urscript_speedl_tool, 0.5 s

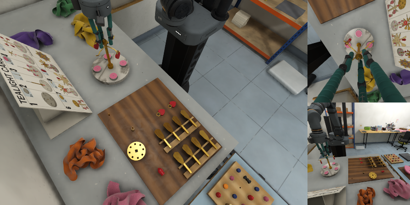R -168 511 542, 0 100 0, -48 0 -88, 34. Base. Camera 700, 7 89 45, 100 -8 0

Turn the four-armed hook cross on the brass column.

speedl(in_tool([-0.001, 0.000, 0.000, 0.00, 0.00, 0.01]), a=5)
rq_move(219)
set_base([0.000, 0.000, 0.000])
